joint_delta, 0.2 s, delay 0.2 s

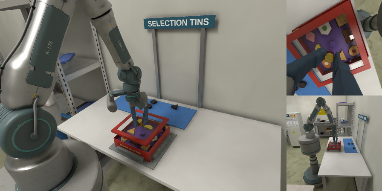R joints 17 30 130 0 20 -51, 418 -122 102, 0 0 -100, -56 83 0, 27. Torso joints 231. Base. Camera -177 -444 611, 80 37 -48, 36 -93 -11

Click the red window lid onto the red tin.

R514496515501490480493 B500500500
